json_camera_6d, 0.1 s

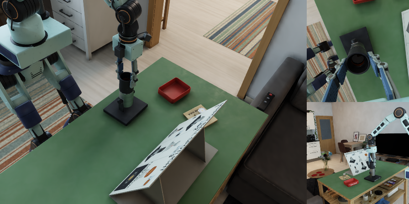R -105 -93 1083, -9 69 72, 76 52 -40, 57. Base. Camera 1670, 9 -69 -72
{"arm": {"position": [-0.105, -0.093, 1.083], "rotation": [0.647, -0.505, 0.572, 0.757, 0.517, -0.400], "gripper": 0.057}, "base": [0.000, 0.000, 0.000]}

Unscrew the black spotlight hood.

{"arm": {"position": [-0.105, -0.094, 1.084], "rotation": [0.242, -0.686, 0.686, 0.965, 0.242, -0.098], "gripper": 0.047}, "base": [0.000, 0.000, 0.000]}
